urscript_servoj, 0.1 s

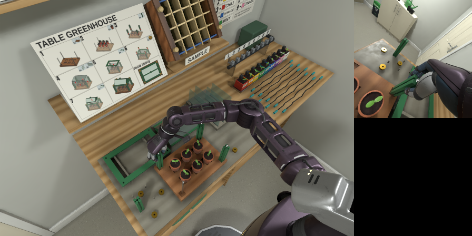R joints 86 23 -90 81 107 -56 -35, 519 44 141, -1 0 -100, 6 100 0, 17, tips 13 23 104, 20 52 105, 5 53 105, -8 36 47, -18 35 42. Torso joints 695. Base. Camera 173 251 926, 46 -40 -80, -64 -77 2
servoj([1.4930, 0.4078, -1.5751, 1.4189, 1.8690, -0.9799, -0.6186])
rq_move(202)
set_thumb([0.013, 0.023, 0.104])
set_index([0.020, 0.052, 0.105])
set_middle([0.005, 0.053, 0.105])
set_ring([-0.008, 0.036, 0.047])
set_little([-0.018, 0.035, 0.042])
set_torso([0.695])
set_base([0.000, 0.000, 0.0000])

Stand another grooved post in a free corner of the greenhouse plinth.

servoj([1.4860, 0.4056, -1.5762, 1.4132, 1.8659, -0.9773, -0.6240])
rq_move(249)
set_thumb([0.014, 0.038, 0.100])
set_index([0.019, 0.044, 0.103])
set_middle([0.005, 0.045, 0.102])
set_ring([-0.009, 0.035, 0.047])
set_base([0.000, 0.000, -0.0002])
